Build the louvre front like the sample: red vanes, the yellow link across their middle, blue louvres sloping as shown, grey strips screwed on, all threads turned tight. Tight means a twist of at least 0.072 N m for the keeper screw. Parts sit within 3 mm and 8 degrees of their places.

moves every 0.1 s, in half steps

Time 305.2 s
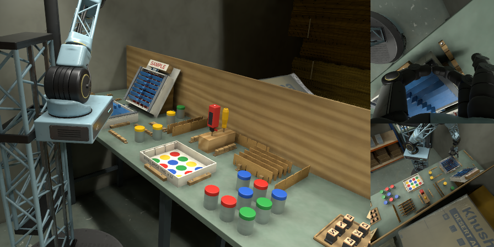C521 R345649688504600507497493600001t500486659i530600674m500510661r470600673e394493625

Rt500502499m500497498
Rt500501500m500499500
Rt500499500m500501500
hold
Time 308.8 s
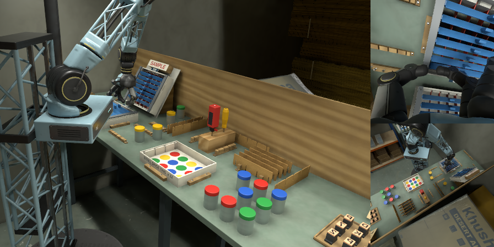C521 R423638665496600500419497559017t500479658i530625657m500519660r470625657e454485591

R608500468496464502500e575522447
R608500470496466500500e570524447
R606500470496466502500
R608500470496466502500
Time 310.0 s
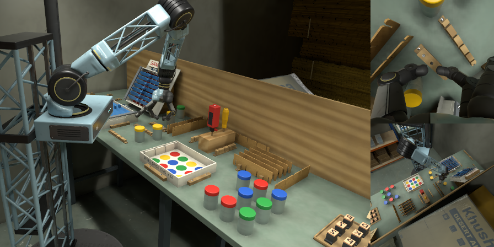C521 R471654652493599491401493508017t500479658i530625657m500519660r470625657e489507572

R500516500
R498504500502500500500
R498500500
hold
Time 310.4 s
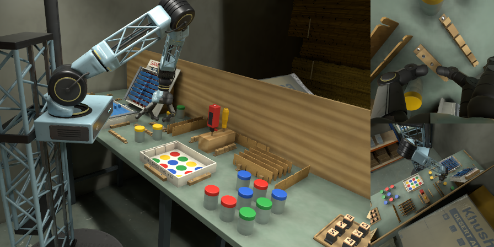C521 R471655652493599492401493508017t500479658i530625657m500519660r470625657e490508572

hold
hold
R498508500
R496518500
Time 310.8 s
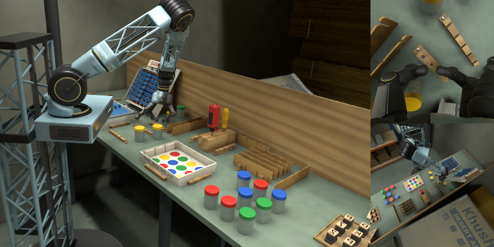C521 R470656652493599492401493508017t500479658i530625657m500519660r470625657e490508573

R498520500
R500516500
R500512500
R498510500
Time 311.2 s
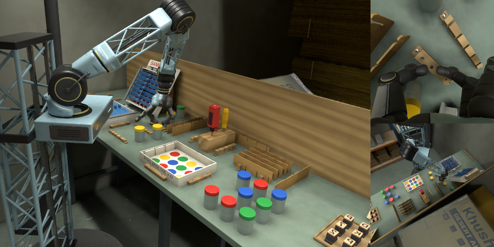C521 R470660652493599492401493508017t500479658i530625657m500519660r470625657e491510574

hold
hold
R500500500
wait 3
Rt500503500m500497500
Rt500505500m500495500
hold
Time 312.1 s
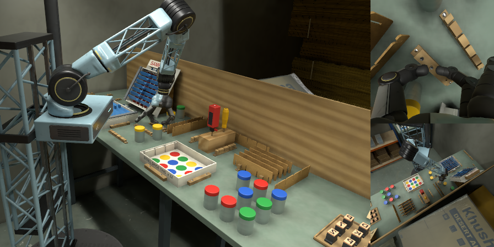C521 R470660652493599492401493508013t500481658i530625657m500517660r470625657e491511575

Rt500504500m500495500
Rt500503500m500495500
Rt500503500m500495500
Rt500504500m500495500
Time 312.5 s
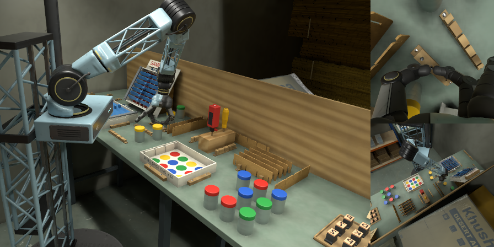C521 R470660652493599492401493508003t500485658i530625657m500511660r470625657e491511575

Rt500504500m500496500
Rt500500499i500499501m500498499
Rt500501498i500496504m500495496r500497503
Ri500493506r500493506
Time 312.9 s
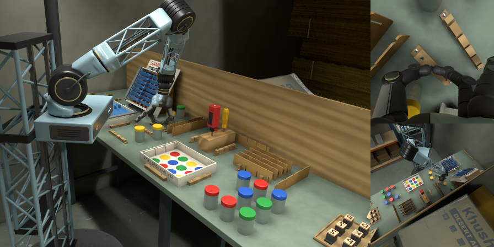C521 R470660652493599492401493508002t500485658i530624658m500510660r470624657e491511575

Rt500504498i500492507m500494497r500492506
Rt500504498i500492506r500492506
R500496500i500495504r500492506
R500488500i500496503r500492505
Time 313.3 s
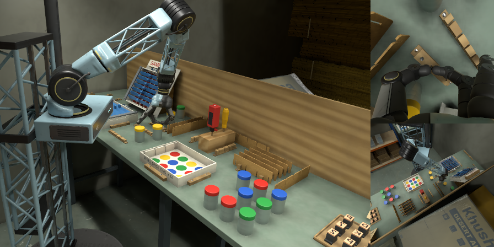C521 R470660652493599492401493508002t500485658i530614666m500510660r470615665e491511575

R500480500i500495503r500492505
R500476498i500498501r500492505
R500474500i500499500r500492505
R500474500i500496502r500493504
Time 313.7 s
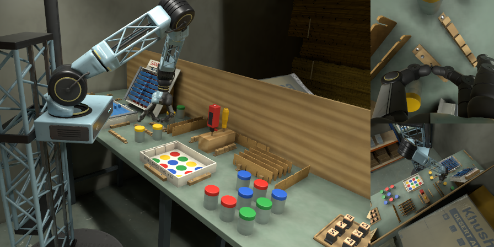C521 R470656652493599492401493508002t500485658i530610668m500510660r470605671e490508573

R500480498i500494503
R500490498i500493504
Ri500494503
hold
